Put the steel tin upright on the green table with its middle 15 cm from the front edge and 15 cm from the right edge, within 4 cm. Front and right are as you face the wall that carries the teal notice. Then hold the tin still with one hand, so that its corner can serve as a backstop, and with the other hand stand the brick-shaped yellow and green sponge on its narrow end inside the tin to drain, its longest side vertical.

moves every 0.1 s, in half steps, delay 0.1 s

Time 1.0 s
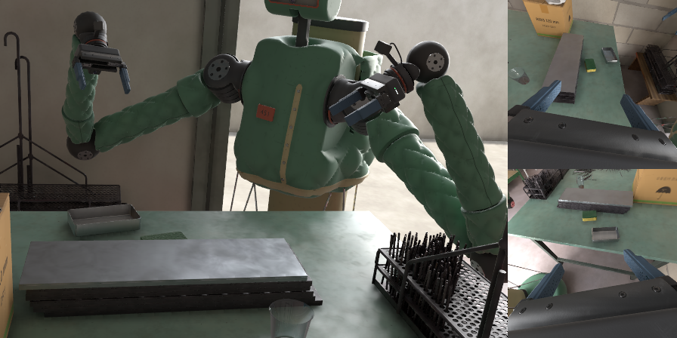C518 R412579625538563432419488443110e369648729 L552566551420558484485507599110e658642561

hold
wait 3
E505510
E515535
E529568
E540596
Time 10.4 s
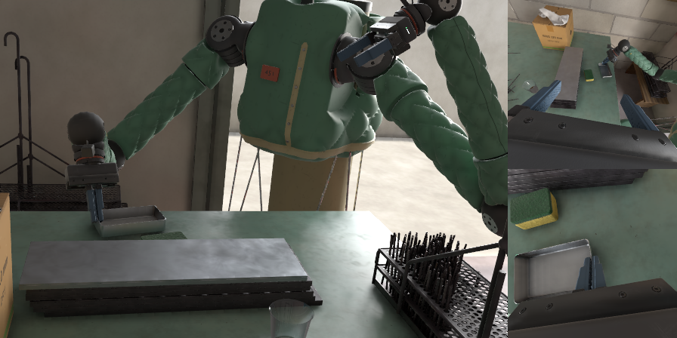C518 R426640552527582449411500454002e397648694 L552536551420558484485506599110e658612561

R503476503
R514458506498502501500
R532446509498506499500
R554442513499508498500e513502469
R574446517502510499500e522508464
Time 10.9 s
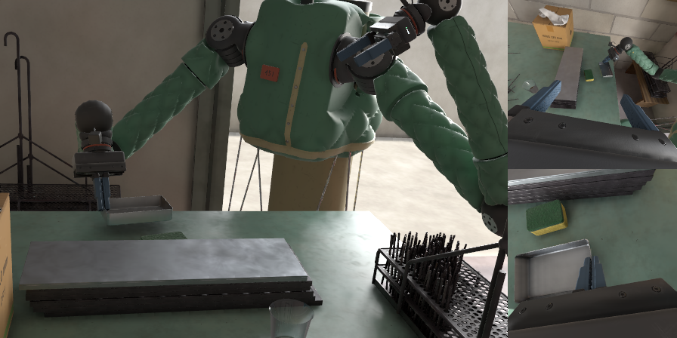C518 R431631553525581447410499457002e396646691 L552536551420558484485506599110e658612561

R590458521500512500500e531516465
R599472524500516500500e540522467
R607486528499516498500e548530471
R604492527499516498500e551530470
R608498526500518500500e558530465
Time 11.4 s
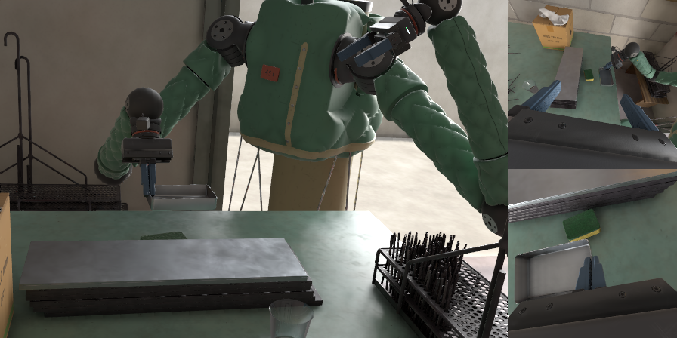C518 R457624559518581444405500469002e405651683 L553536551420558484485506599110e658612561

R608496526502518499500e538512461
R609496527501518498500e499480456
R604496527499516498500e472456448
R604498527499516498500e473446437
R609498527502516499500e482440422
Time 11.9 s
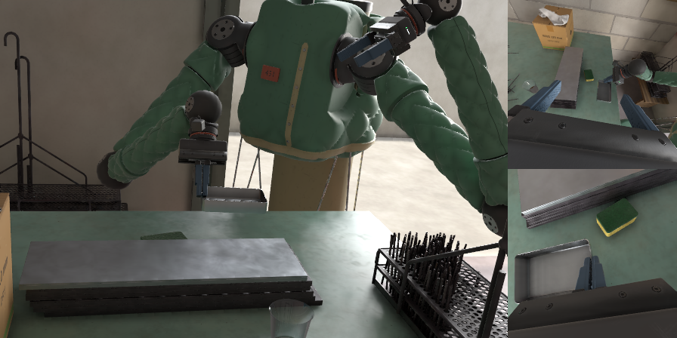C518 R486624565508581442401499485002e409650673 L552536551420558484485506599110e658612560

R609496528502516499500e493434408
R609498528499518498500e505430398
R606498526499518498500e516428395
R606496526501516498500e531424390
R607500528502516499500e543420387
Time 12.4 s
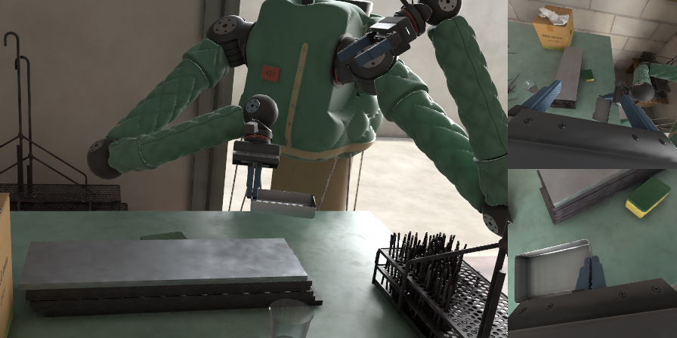C518 R515624571498581441400500502002e409633649 L552536551420558484485506599110e658612560

R605510529502516499500e552420390
R597522525501514498500e556422401
R589532523501514498500e557426414
R573542520499510498500e552436432
R555548517500506500500e538442447
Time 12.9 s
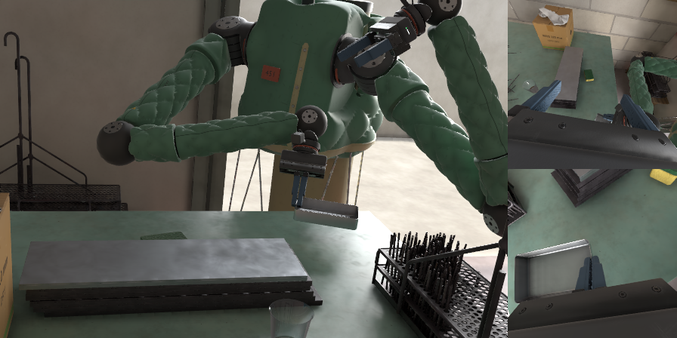C518 R541630577490581442401500517002e423612620 L553536551420558484485506599110e658611560

R531544512502504499500e521452464
R512532507e507456475
R503518503e499462484
R501508502499500498500e501472489
Re500482494
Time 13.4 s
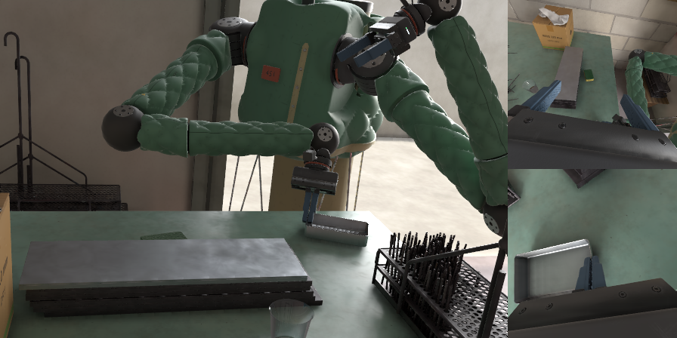C518 R547640579489581443402500519002e428598610 L552536551420558484485506599110e658611560

hold
hold
L499496502
R499496502
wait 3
R501498502500500500540
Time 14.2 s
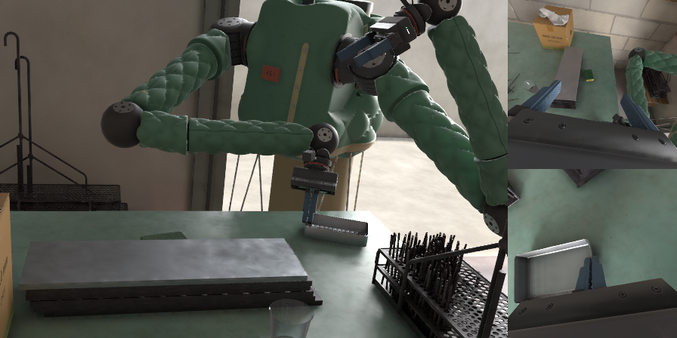C518 R547640579489581443402500519002e428596609 L552536551420558484485506599110e658611560

R501498502500500500540
R501498502500500500540
R499496502500500500522
R499496502
hold
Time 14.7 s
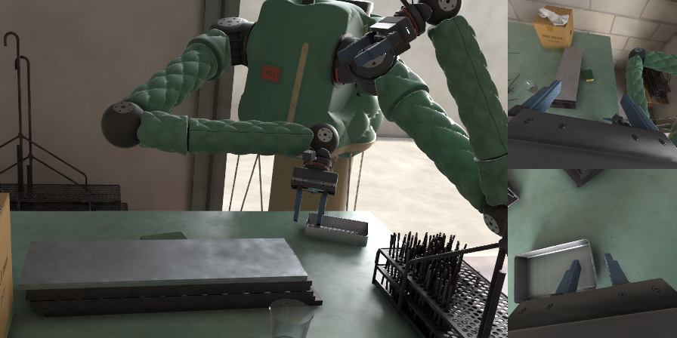C518 R547640579489582443402500519045e428596609 L553536551420558484485506599110e658611560

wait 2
R502492508e502484493
R504482513498500501500e505464484
R505466524e508430472
R505450536e512396463 L499498504
R506432546e519362459 L504506507499502498500
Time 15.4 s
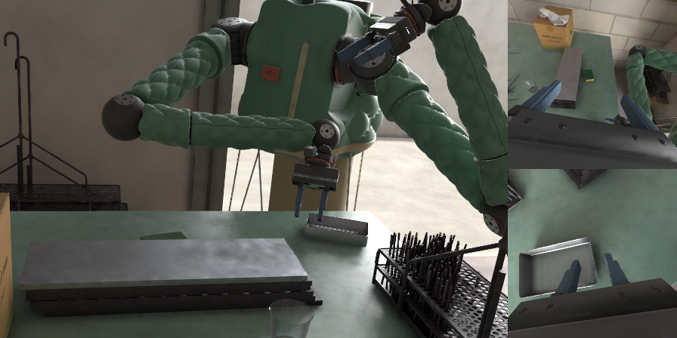C518 R548636581489581443402500519045e429587606 L552536551420558484485506599110e658611560

R505426551500502500500e526348463 L512520511501502496500
R492430536500508500500e520360477 L524542516502506493500
R474446512500514500500e500396494 L532564522503508491500
R448464480500522500500e468440512 L539584524505510488500
R427482453498530501508e448478522 L546594526504512486500
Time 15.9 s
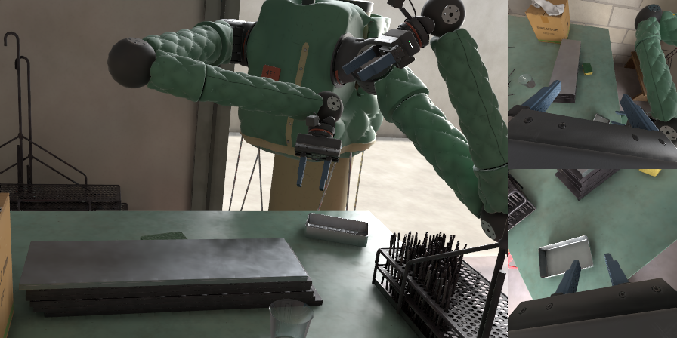C518 R547620590486581443403500524045e434552598 L557545554422562488490506599110e660619567

R416492438498534501500e453466525 L548598527504512484500
R414496432497534503519e463450522 L549600529503512482500
R414496430497536503500e461464522 L551600530501512483500
R414496432497536503510e461492522 L553596530502512485500
R413498434497534503500e463502522 L551596529502512485500
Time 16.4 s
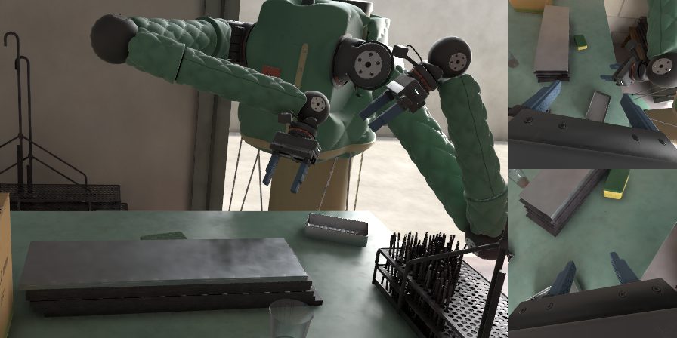C518 R525618574468579448415500552064e422542605 L570572561430572498501504600110e663641590

R415498434497534503511e464504519 L548596527501512483500
R414496432497536503500e479478515 L548598527501512483500e519538611
R415498434497536503511e490458509 L550598527501512483500e535524615
R418500437497532503500e490476509 L546596526500510485500e540512611
R421508440497528503504e486504508 L537594524500510485500e541502607
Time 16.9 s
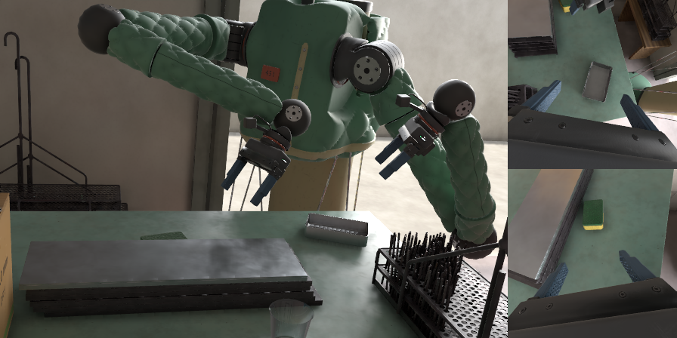C518 R502618555450577460437499577096e414537610 L584600567441581507513501599110e668654620

R425524447498522501500e483524507 L515592523500508487500e562476594
R432536456498516501500e485528507 L495584518500504492500e586444576
R444544467 L481572514499502496500e587430551
R458542477 L474558510e574430523
R473532487500500500500 L477538507e550446506
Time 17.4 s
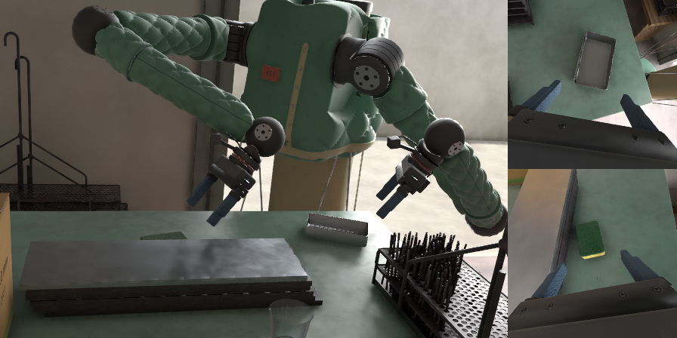C518 R483626541443576469452500588100e409540613 L587624572449586510519500598110e686646644

R484518495 L487520504e528466496
R493506498 L492508502e515482493
Le504492493
hold
hold
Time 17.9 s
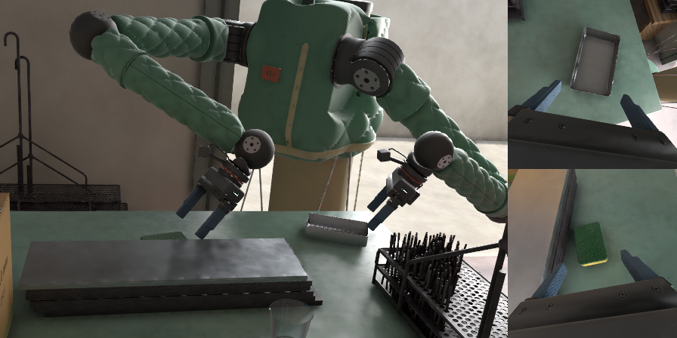C518 R478631539443576469452499588100e407543613 L583630573449586510519500598110e694637646

hold
hold
L499494502
L499492504
hold
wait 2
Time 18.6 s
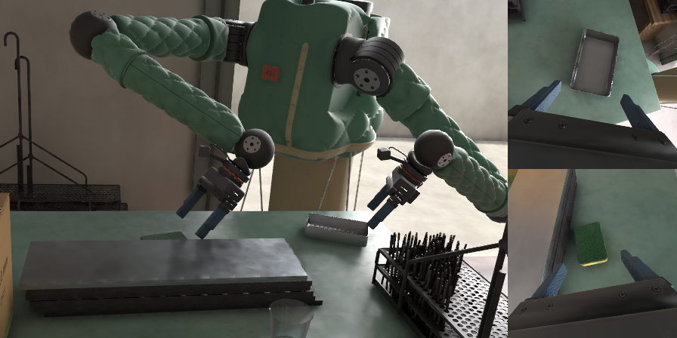C518 R479631539443576469452499588100e407543613 L583630573449586510519500598110e694637646

R496502501 L497502503
R492508500 L493508504
R486516496 L487518506
R481522491498500501495 L481526506
R476528491 L477532507
R476528491500498500495 L479532506
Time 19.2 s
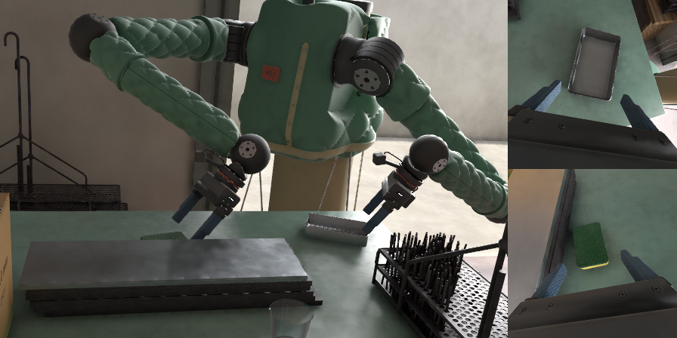C518 R476635537443576469452500588095e407545614 L581634574449585510519500598110e693638646

R483522493 L483526507
R486516494 L487518506
R491510497 L491512505
R494504500 L495506504500498500500
hold
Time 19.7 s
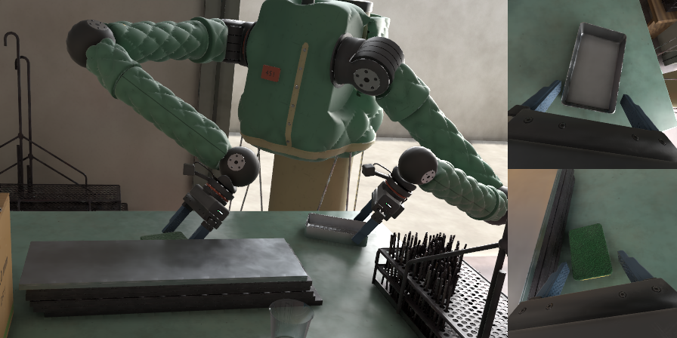C518 R471641535443576469451500587090e405548615 L576641575449586510519500598110e692640648

R499498502 L499498502
R501498502500500500460 L499496502500500500473
R501498502500500500460
R499496502500500500460
R499496502500500500463
hold
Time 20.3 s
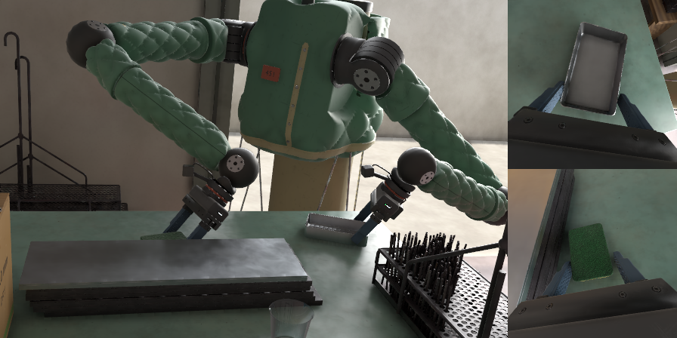C518 R471641535443576469451499587065e405549615 L576641575449585510518500598090e691640648

hold
L500498500498500501492
hold
hold
L499498502
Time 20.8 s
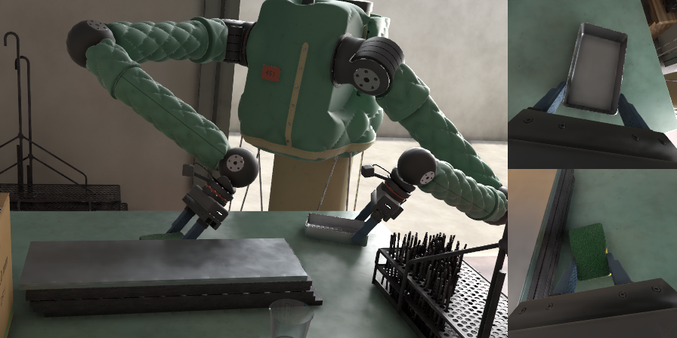C518 R471641535443576469451499587051e405549615 L576641575449585509518500598089e691640648

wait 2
R499488502
R501476504
R506456505495500497500e497478503
R512436507488500493500e490470509 L501498502500500500500
R526420511479500487500e482468516
R539418517471498482500 L499498502
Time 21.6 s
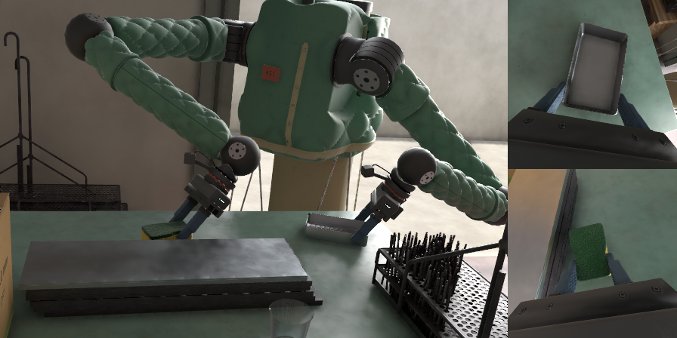C518 R472633535444576465451504587051e403544616 L576641575449586510518500598089e691640648

R555424523465498473500
R563446529464498465500
R570462531467496460500e470534524
R571476533472496456500e472550523
R576482536477496451500e473562523
